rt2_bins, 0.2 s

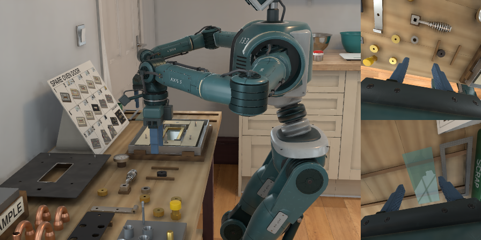R 502 -382 58, 0 1 -100, 100 -8 0, 78. L 373 336 128, 0 0 -100, -8 -100 0, 53. Base. Camera 213 1561 558, 7 -96 -28, -100 -7 -2

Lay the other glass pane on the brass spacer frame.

0 130 121 122 128 128 128 75 128 128 128 128 128 128 132 128 128 128
